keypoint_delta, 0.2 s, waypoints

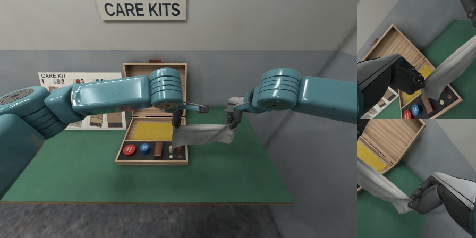R 193 334 344, 0 100 0, 2 0 100, 0, tips 16 29 123, 21 44 123, 5 42 123. L -7 334 346, 0 100 0, -2 0 -100, 0, tips 17 -31 124, 24 -43 123, 5 -38 120. Base. Head 0 43. Camera 1335, 0 68 74, 100 0 0

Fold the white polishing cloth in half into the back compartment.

R445500502500501500500501500t502520494i499492496m499494497 L444500502501500499501500499t501481494i496506497m500502498 B500500500 E500500
